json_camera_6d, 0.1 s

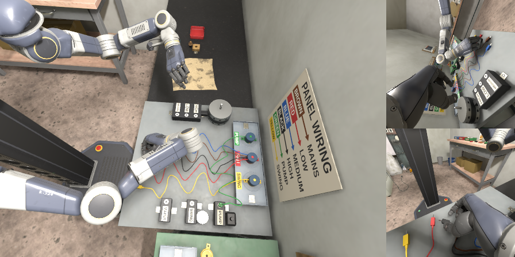R -186 107 739, -46 70 55, -65 -69 33, 11, tips 15 28 125, 15 64 125, 6 43 74, -10 41 66, -21 39 60. L -36 -184 744, 50 68 54, 19 -69 70, 10, tips 15 -29 124, 15 -65 126, 7 -44 74, -10 -41 66, -21 -39 59. Base. Camera 752, 3 -45 -89
{"right": {"position": [-0.186, 0.107, 0.739], "rotation": [-0.607, 0.199, -0.770, -0.646, -0.687, 0.332], "gripper": 0.011, "thumb": [0.015, 0.028, 0.125], "index": [0.015, 0.064, 0.125], "middle": [0.006, 0.043, 0.074], "ring": [-0.010, 0.041, 0.066], "little": [-0.021, 0.039, 0.060]}, "left": {"position": [-0.036, -0.184, 0.744], "rotation": [-0.847, 0.248, 0.470, 0.186, -0.690, 0.700], "gripper": 0.010, "thumb": [0.015, -0.029, 0.124], "index": [0.015, -0.065, 0.126], "middle": [0.007, -0.044, 0.074], "ring": [-0.010, -0.041, 0.066], "little": [-0.021, -0.039, 0.059]}, "base": [0.000, 0.000, 0.000]}

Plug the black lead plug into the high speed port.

{"right": {"position": [-0.186, 0.109, 0.746], "rotation": [-0.587, 0.190, -0.787, -0.657, -0.680, 0.326], "gripper": 0.010, "thumb": [0.015, 0.028, 0.125], "index": [0.015, 0.065, 0.125], "middle": [0.006, 0.043, 0.073], "ring": [-0.010, 0.041, 0.066], "little": [-0.021, 0.039, 0.060]}, "left": {"position": [-0.039, -0.195, 0.749], "rotation": [-0.853, 0.248, 0.459, 0.182, -0.683, 0.707], "gripper": 0.011, "thumb": [0.015, -0.029, 0.124], "index": [0.015, -0.065, 0.126], "middle": [0.007, -0.044, 0.074], "ring": [-0.010, -0.041, 0.065], "little": [-0.022, -0.040, 0.059]}, "base": [0.000, 0.000, 0.000]}
